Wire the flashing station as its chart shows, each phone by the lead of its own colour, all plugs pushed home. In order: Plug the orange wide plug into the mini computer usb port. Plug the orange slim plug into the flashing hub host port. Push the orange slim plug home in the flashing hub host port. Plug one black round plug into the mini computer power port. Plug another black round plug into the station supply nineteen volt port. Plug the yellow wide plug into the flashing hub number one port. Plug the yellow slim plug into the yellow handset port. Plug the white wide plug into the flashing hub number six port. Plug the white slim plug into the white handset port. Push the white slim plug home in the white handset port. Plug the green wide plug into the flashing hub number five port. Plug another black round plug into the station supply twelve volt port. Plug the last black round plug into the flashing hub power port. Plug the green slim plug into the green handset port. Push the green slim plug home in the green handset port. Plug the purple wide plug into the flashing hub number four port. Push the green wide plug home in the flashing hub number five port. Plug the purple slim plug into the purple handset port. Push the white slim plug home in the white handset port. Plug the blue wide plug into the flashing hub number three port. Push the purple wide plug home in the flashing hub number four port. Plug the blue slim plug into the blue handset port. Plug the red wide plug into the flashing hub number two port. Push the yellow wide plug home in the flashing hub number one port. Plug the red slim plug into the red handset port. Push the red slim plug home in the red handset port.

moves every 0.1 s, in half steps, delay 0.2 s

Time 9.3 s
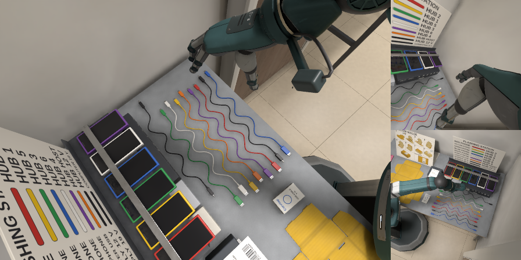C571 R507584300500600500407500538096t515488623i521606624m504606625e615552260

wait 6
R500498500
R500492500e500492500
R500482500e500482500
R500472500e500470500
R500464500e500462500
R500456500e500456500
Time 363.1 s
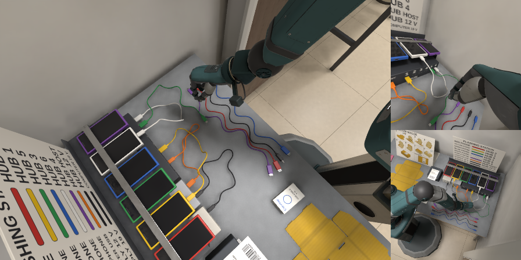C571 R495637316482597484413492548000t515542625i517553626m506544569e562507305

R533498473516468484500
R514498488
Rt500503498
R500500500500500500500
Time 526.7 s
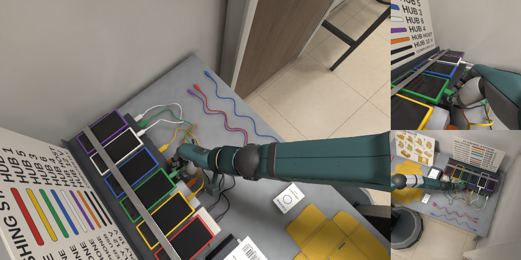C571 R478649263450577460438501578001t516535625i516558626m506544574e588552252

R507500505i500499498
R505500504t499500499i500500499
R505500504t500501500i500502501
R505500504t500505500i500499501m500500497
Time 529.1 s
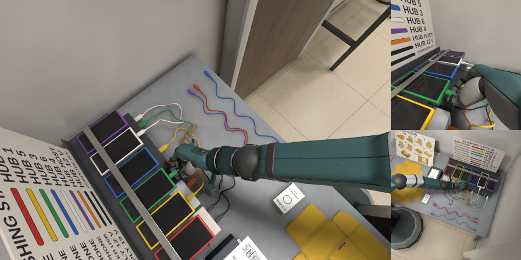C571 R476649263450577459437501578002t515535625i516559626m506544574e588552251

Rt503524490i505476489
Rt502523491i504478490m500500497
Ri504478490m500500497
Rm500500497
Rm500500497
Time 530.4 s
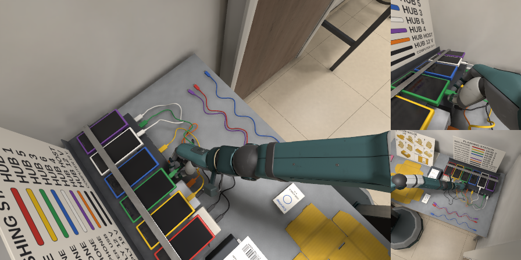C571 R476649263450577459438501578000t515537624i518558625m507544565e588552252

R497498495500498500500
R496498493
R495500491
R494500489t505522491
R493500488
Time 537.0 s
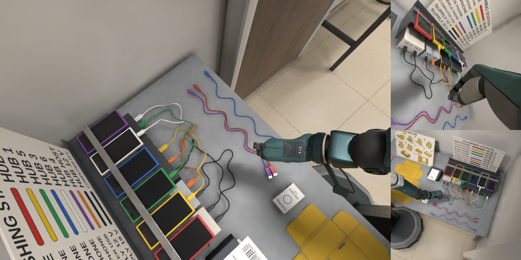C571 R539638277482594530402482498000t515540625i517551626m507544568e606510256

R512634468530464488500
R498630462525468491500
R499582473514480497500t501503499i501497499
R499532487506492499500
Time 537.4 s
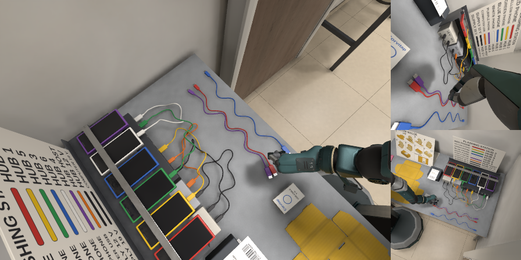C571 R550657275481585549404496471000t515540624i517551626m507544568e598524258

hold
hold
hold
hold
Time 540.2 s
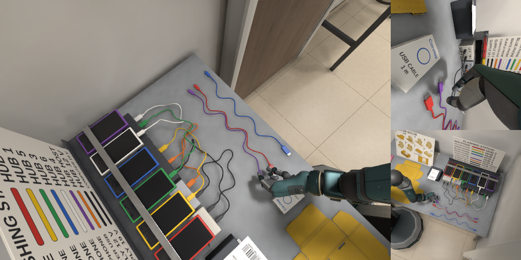C571 R546668264464573558415500448010t515529624i515565626m507545571e590539251

Rm500500502
hold
hold
Rm500499501
hold
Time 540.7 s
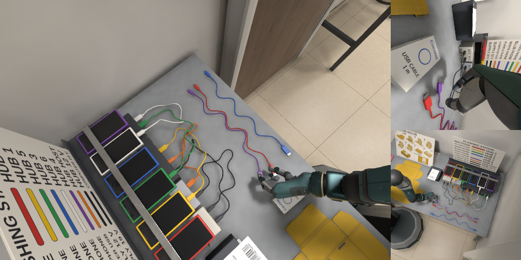C571 R546667264463572558415500447014t515527624i515567625m506544573e590539251

hold
R496510500484512491500
R488520500466524484500
R484524500463530482500
R487526498468528483500
R493522499480518488500
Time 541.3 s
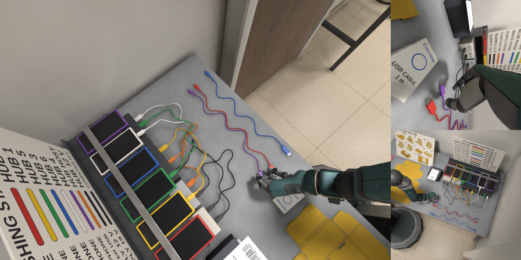C571 R545671264474582551410499456013t515527624i515567625m507543574e591538251

R499520498
R499518498
R499518498t500503501i500495500
hold
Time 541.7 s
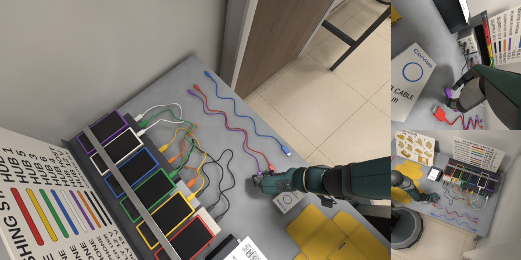C571 R544676263485589542406500466013t515527624i515567625m507543574e590539252

R503506501t500504500
Rt501506500i501493500
Rt500506500i501493500
Rt500506500i501492500
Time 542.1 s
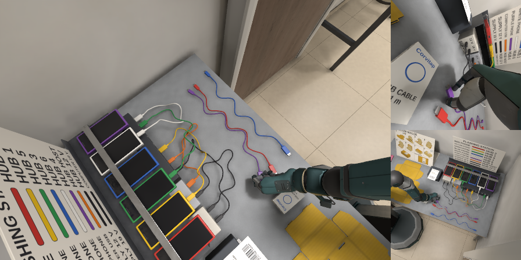C571 R544677263485589542406500466011t515528625i515566626m507543574e590541252

Rt500506500i501491499
Ri501490499
Rt501504499i502491498
Rt501505498i502491497m500500497
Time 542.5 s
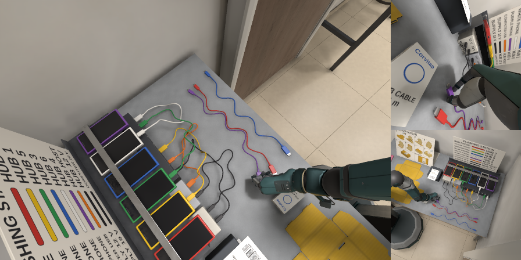C571 R544676263484589542406499466005t515533625i515563627m506543574e590541251

hold
Rm500500497
Rm500500497
hold
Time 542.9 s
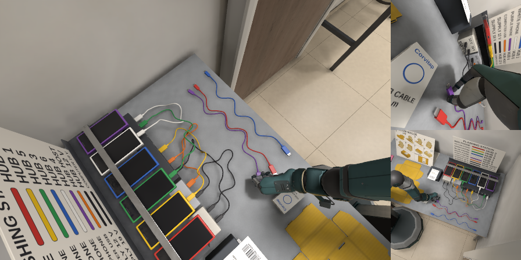C571 R543676263484589542406499466003t515534624i515562627m507543571e590541251

hold
R507508501510490501500
R509508500522480506500
R511510499528476510500
R510510497529476511500
R510510497528478514500
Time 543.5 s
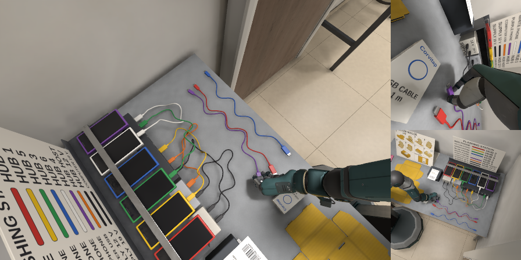C571 R543676263480587545408499462003t515534624i515562627m507543569e589542251

R510510497527480515500
R508510498518488508500
R504508500508494502500t500503499i501494498m500500499
Rt500501500i500498500
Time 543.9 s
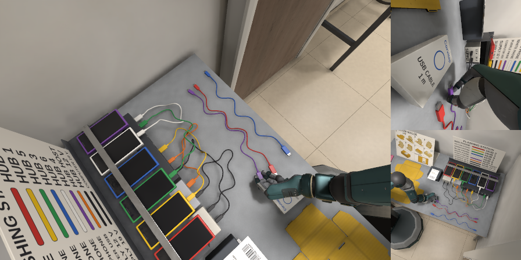C571 R544677263462572558416499446003t515534624i515561626m507543569e588548250

Rt500499500i500501500m500500501
Rt500497500i500503500m500500501
Rt500495500i499505500
Ri500505500
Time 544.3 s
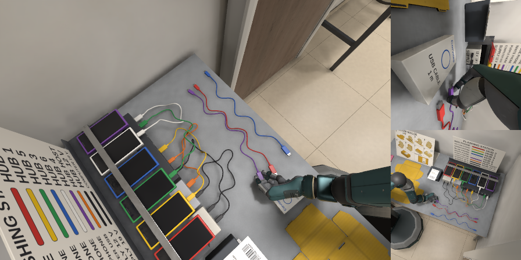C571 R544677263459569559417499444004t515533625i515562627m507543569e588550250

R502504499
Rt501498500i500506500
Rt501498500
Ri499506501
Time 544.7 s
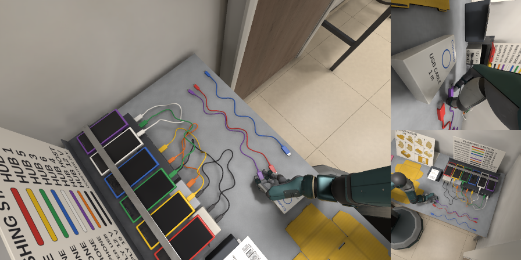C571 R544677263460569559417499444009t514529625i515563626m507544570e588550250

Ri500506501
Rt502499500i500506501
Rt502499500i500506501
Ri500507501
Rt501502500i500499500m500500504
Rt501506499i501494499m500500502
Rm500500499
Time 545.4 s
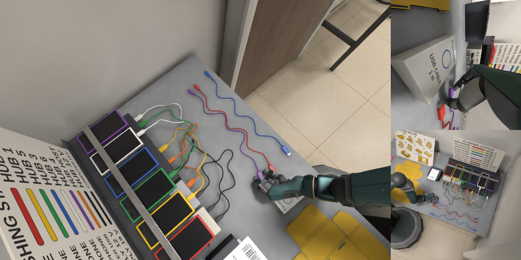C571 R545677263460570559417500444012t514528624i515566626m507544570e588550250

Rt501506499i501493499
Rt501504499i501494498m500500497
Ri501494498m500500497
Ri501494498m500500497
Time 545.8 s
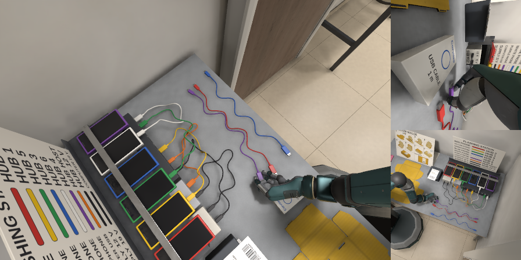C571 R544677262459570559417500444006t515533623i515564626m507544570e588550250

Rt501503500i501495499
R503504501498502496500m500501498
R498500501483512489500
R492498502469522481500
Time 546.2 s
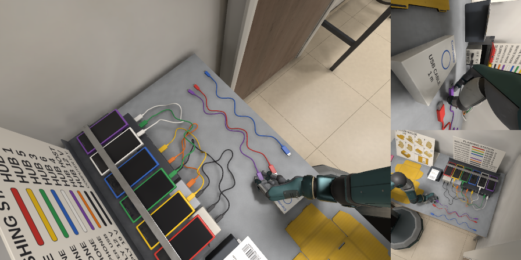C571 R544677262459570559417500444005t515533623i515563625m507544567e588550250

R490498503461530478500i501495499
R490498503460534481500t502504499
R489498504461538483500
R489500504462540484500
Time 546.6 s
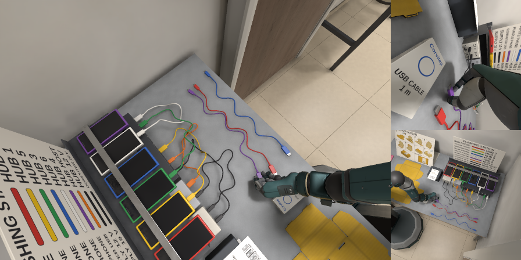C571 R543677262474583550410499456005t514533624i516561625m507545566e589544250

R487500505463542491500
R488500507463544495500
R488500507464546497500t504506498i499500500
R488502507465546499500
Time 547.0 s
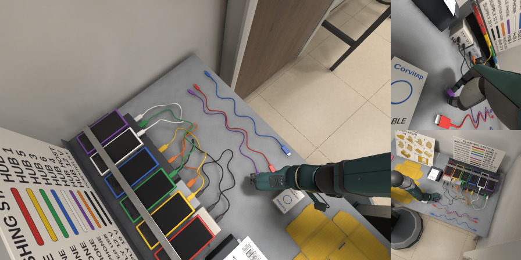C571 R542677262494595530402500482005t513532624i516559624m507545566e590539252

R490502508467546502500
R491502509469546506500
R491502509468546508500
R492502511469546510500
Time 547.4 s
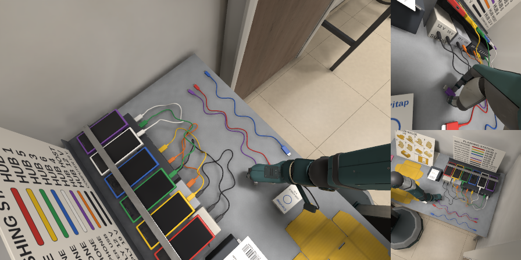C571 R540677263501600503402500518004t515533623i516560624m507545566e591539254

R495502512469546515500
R497504511470546516500i500498500
R501504511471544518500t500503500i500498500
R501504511470542521500m500500501
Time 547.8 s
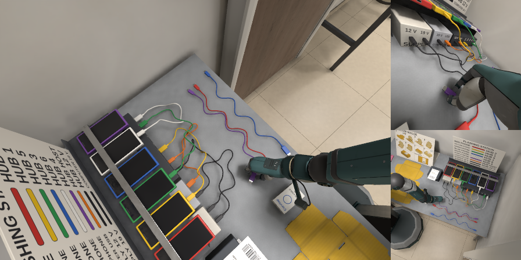C571 R538677264492599485411500545004t516533623i516561625m507545566e591540256

R501506511471542525500t500505499i500498500
R501508511471540530500i500497499
R503510510473536533500m499500499
R505512509474532535500
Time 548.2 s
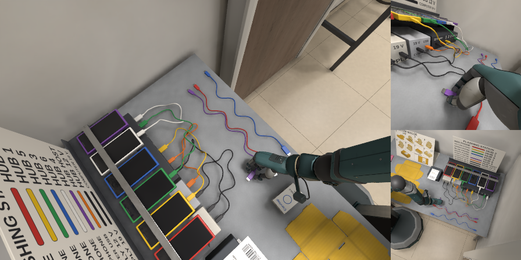C571 R538677265471591470428500570004t516533624i516561625m507544566e591543258

R505514509474530540500
R505514509475528541500
R505516509476524543500
R504516507478520544500
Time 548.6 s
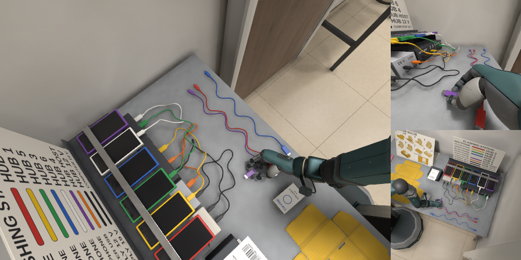C571 R537677266439571464450500586004t516533624i516560625m506545565e590553260

R505516504485512531500
R502516504493506516500
hold
R501512502
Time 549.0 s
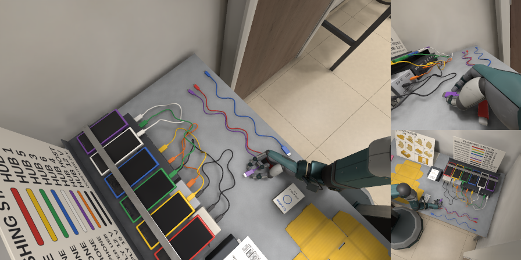C571 R537678267420548465460500592004t517532624i516559624m506544565e590567261

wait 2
Rt498513496i500496499
Rt499519494i501490497
Rt499521493i501488496m500500499
Rm500500498
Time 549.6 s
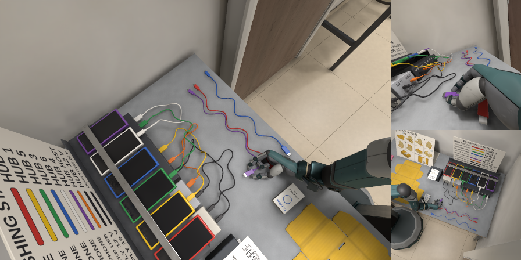C571 R537678267419546465460500592004t517532624i516558624m506544565e590569261

Rt499518493i502488496
hold
hold
R501504502
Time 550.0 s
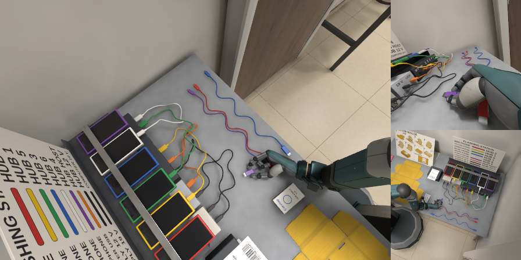C571 R537678267419546465460500592003t517533624i516558624m506544564e590569261

R500496500
R498488501
R498482501
R500472500t500512496i501491497m500501499
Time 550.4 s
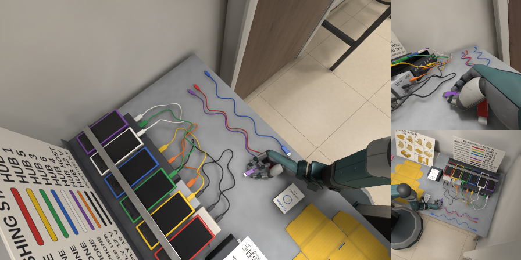C571 R537678267419547465460500592003t516534623i517560625m506544563e590568261

R502470499t501507499i500495499
R500478500
hold
Ri501492498
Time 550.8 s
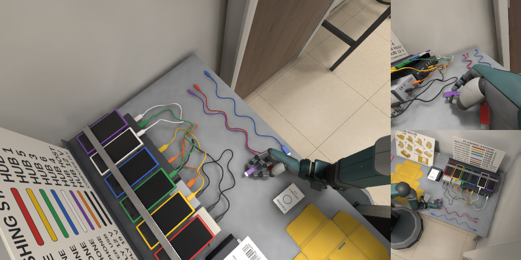C571 R537673267419547465460500592003t515535623i516561625m506545563e590563261

R500500500
hold
hold
hold
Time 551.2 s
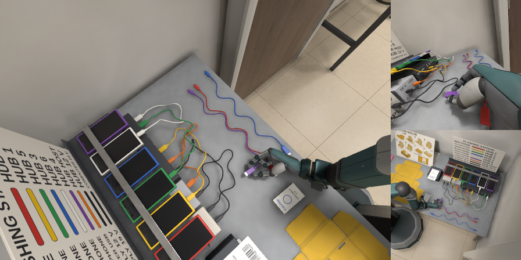C571 R537672267419547465460500592003t515535624i516562626m506545562e590562261

R505458488497500506500
R510416476495498512500
R511392471494498515500t501508497
R510392469493498516500t501510497i501490497
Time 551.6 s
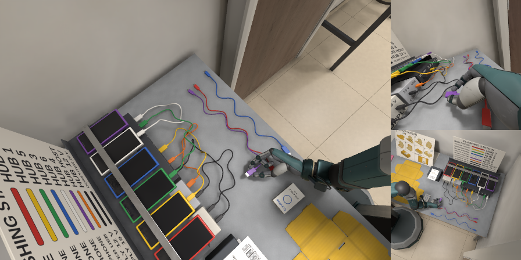C571 R538666266418545464460500592003t515535624i516562626m506545562e589560260

R510392469493498516500t501511496i501488496
R510392469493496516500t502513495i502486495
R509392470493496516500t502514495i502485495
R506392474494496515500t502516494i503483494
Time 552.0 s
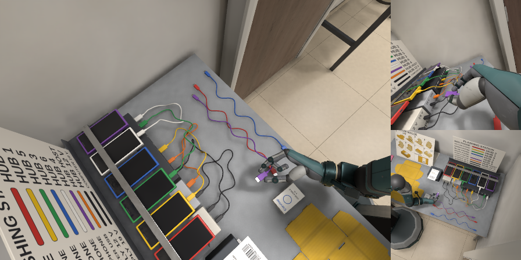C571 R540644260415535461459500591003t515535624i515561626m506545562e591543257

R501392481495498512500
R496394489495498507500i503484494
R491396496
R487398501499500503500
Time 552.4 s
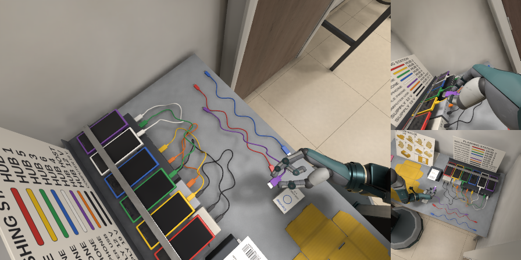C571 R541622256413526459457500590002t515536623i516561625m506545562e596525253

R485398506
R483400507
R484400509t502513495i502487495
R483402511500502500500t502508498i501492498
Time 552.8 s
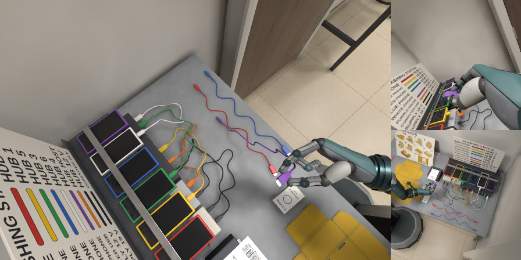C571 R538601256412524459457500590002t515536623i516561625m506545562e608506250

R479412520t501506498i500494498
R474430528500504500500
R465448535500506500500
R459462541500506500500i501493498
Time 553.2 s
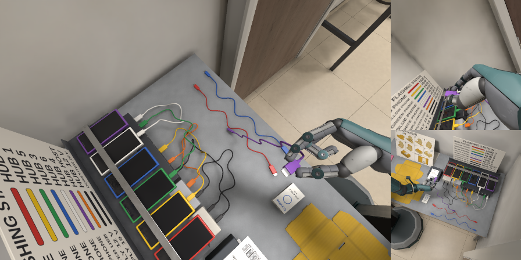C571 R534582259412524460459500591003t516535623i516562626m506545562e623491247

R452488542500506500500
R450510541t501508498i502491498
R446526539500504500500i501492498
R446532539500504500500t501509497i502490497
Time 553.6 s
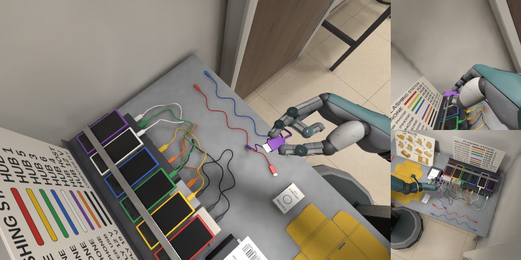C571 R525576267410524463462501593003t516535623i515562625m506545562e627489248

R450536537500504500500t501511496i501488496
R450536537t501513496i502487496
R449536535500504500500t501515495i502485495
R452534533t502516494i503484494
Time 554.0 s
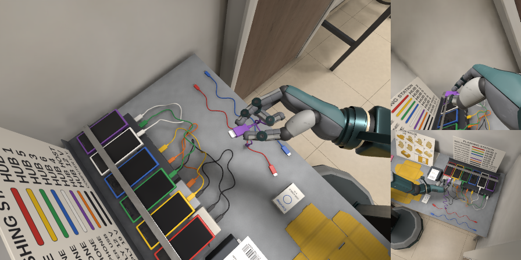C571 R514583274409524465464501593003t516535623i515561625m506545562e618497252

R469522522
R490508510t501516494
Rt501513495i502486495
Rt500508498i501492498
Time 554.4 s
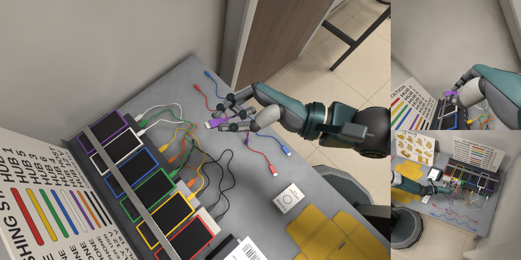C571 R505589279409524467466501594002t516536623i516561625m506545562e610505255

Rt500506498i500493498
B501500500
Ri501493498 B509500500
B524500500
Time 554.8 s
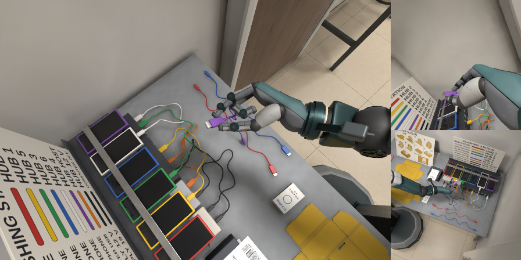C571 R506589280409524467466501594003t516535624i516561626m506545562e610505256

B540500500
R493506508 B551500499
B558500499
B560500500
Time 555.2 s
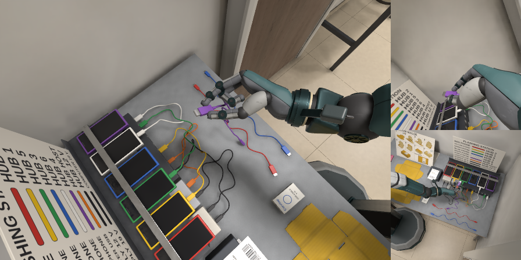C571 R501588285409524467466500594003t516535623i516562626m506545562e605505262

B557500500
B548500500
B535500500
B519500500
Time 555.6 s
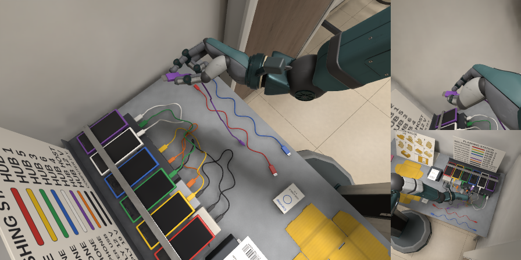C571 R483589306409524467466501594003t516535623i516562626m506545562e589505280

hold
hold
hold
hold
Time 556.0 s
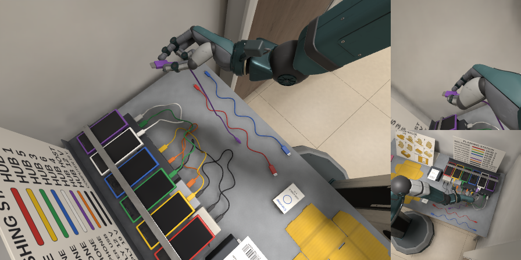C571 R479589312409524467466501594003t516535623i516562626m506545562e583505288

hold
hold
hold
hold
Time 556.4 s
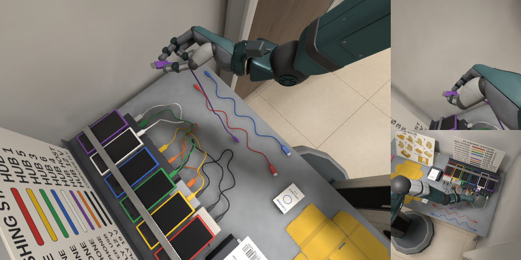C571 R479589312409524467466501594003t516535623i516562626m506545562e583505287

hold
hold
B501500499
B509500499
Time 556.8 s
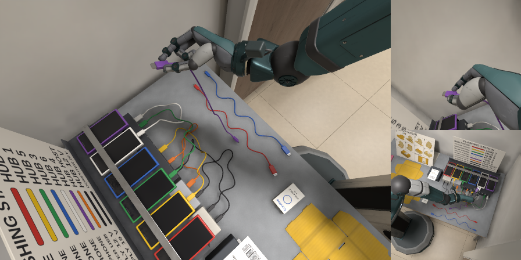C571 R479589311409524467466501594003t516535623i516562626m506545562e583505287

B525500500
B541500500
B551500500
B553500500
